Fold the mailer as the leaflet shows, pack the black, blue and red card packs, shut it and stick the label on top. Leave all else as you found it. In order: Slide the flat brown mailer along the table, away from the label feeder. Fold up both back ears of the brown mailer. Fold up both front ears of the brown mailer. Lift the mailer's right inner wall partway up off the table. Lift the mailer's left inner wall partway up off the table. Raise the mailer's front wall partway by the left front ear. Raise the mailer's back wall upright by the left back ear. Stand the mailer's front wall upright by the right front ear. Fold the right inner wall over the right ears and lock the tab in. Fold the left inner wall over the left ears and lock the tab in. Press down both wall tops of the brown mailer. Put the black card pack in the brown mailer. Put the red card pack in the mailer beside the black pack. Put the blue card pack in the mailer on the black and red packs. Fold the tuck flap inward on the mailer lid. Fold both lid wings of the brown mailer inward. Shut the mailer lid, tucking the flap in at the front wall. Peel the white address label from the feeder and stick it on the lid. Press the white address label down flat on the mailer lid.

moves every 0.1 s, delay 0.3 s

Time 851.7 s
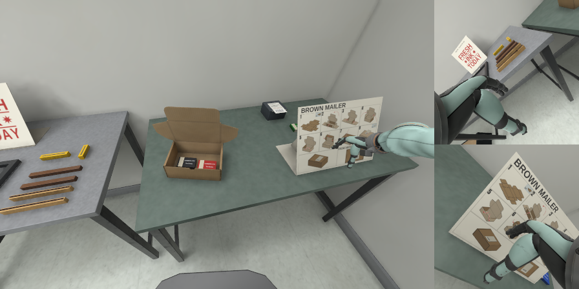C545 R614613344500600500497500600080t513492604i518586605m503587605e624536256 L352611240500600500539500408071t512502605i518420605m504419605e402604173 E498539

hold
hold
B502495500
B505485500
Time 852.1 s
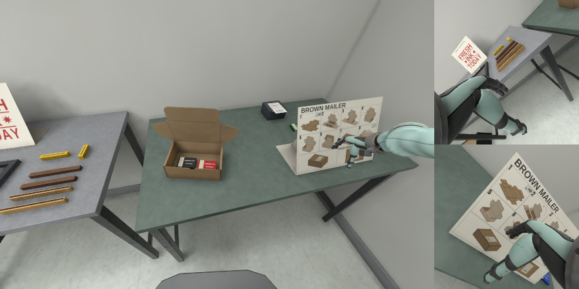C545 R614613344500600500497500600080t513492604i518586605m503587605e624536256 L352611240500600500539500408071t512502605i518420605m504419605e402604173 E498539

B508475500
R506503502499500501500 B510466501
B513457501
B516450500
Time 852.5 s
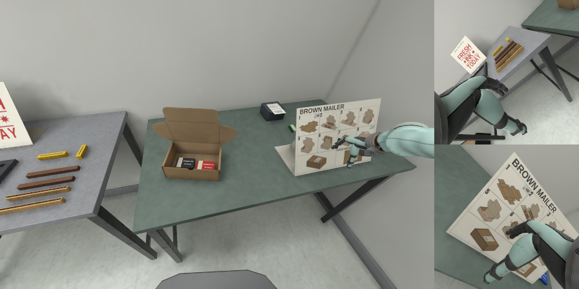C545 R615612344501600501497499600080t513492604i518586605m503587605e625536256 L353612240501600500539500408071t512502605i518420605m504419605e403604173 E498539

B517445500
B518441501
B519439501
R501499499 B520438500
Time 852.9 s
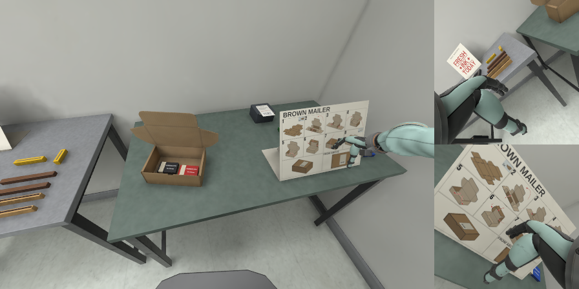C545 R614613344500600500497500600080t513492604i518586605m503587605e621537255 L352611240500600500539500408071t512502605i518420605m504419605e399604172 E498539

B519440500
B518443501
B517447501
B515454500
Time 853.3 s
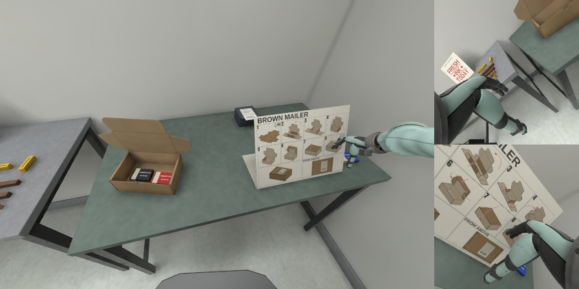C545 R614613344500600500497500600080t513492604i518586605m503587605e620536255 L352611240500600500539500408071t512502605i518420605m504419605e398604172 E498539

B512462500
B509470501
B506479501
B503490500
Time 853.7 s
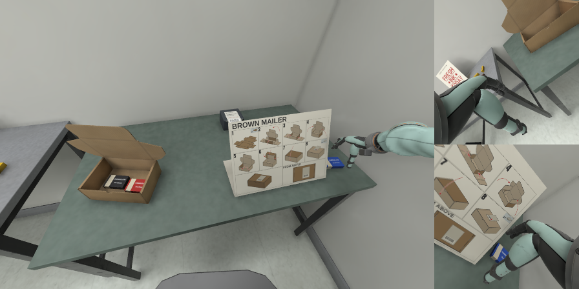C545 R613614344500600500497500600080t513492604i518586605m503587605e620536255 L351610240500600500539500408071t512502605i518420605m504419605e398604172 E498539

hold
hold
hold
hold
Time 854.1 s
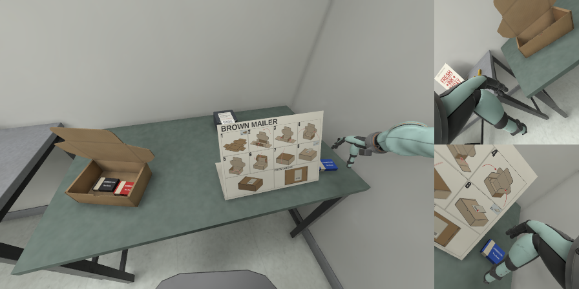C545 R613614344500600500497500600080t513492604i518586605m503587605e622536255 L351610239500600500539500408071t512502605i518420605m504419605e400604173 E498539

hold
hold
hold
hold
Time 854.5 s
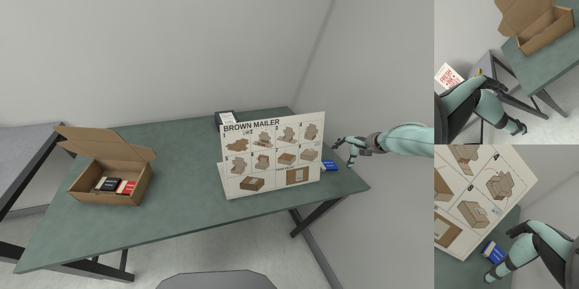C545 R614613344500600500497500600080t513492604i518586605m503587605e624536256 L352611240500600500539500408071t512502605i518420605m504419605e402604173 E498539

R500500502
R509511516
R518524531
R521531537
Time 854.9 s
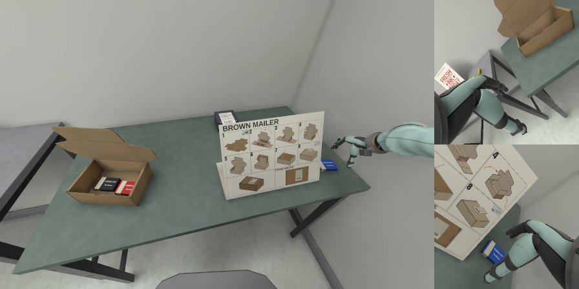C545 R614613344500600500497500600080t513492604i518586605m503587605e623536256 L352611240500600500539500408071t512502605i518420605m504419605e402604173 E498539

R520533534501499499500
R512534521501499499500
R505532507
R502518500
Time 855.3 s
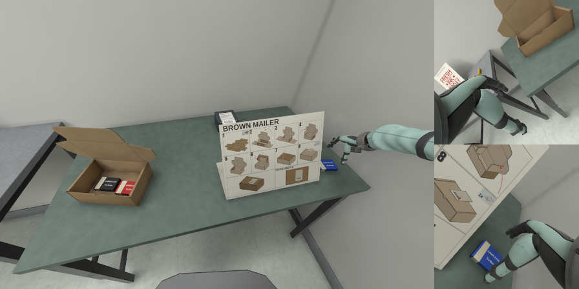C545 R620623355499600499497501600080t513492604i518586605m503587605e620545268 L352611240500600500539500408071t512502605i518420605m504419605e402604173 E498539

hold
R499499499
hold
R500501500t500504501i500499500m500497500
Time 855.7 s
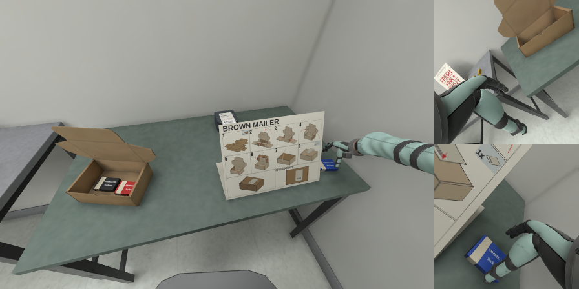C545 R623636361500600500496500600080t513492604i518586605m503587605e616557274 L352611240500600500539500408071t512502605i518420605m504419605e402604173 E498539

R503510499t500507501i500497500m500495500
R505519498500499500500i500497500m500495500
R504521498i500500499m500495500
R502518498t499503499m500495500
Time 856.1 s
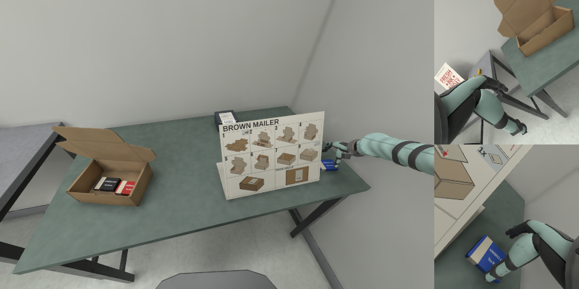C545 R624637361500600500496500600079t513493604i518584606m503586605e616558275 L352611240500600500539500408071t512502604i518420605m504419605e402604173 E498539

R500513498i500503498m500495500
R499508499t500503500i500508498m500495500
R500503499t500505500m500495500
R500500499t500505500m500495500
